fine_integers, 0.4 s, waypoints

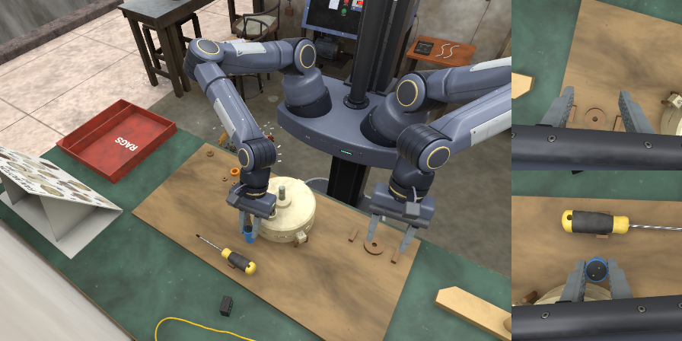R 588 -33 940, 35 5 -93, 13 -99 0, 25. L 499 274 1044, 32 5 -95, 16 -99 1, 56. Base. Camera 916 270 1673, -52 -41 -75, -56 83 -7
58847,-3252,94036,-30570,-1977,-5646,2524,49935,27405,104394,-30697,-2528,-5074,5582,0,0,0

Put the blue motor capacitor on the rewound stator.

56678,-2437,101986,-30660,-1997,-5613,0,49899,27484,104388,-30696,-2527,-5076,5582,-31,94,5
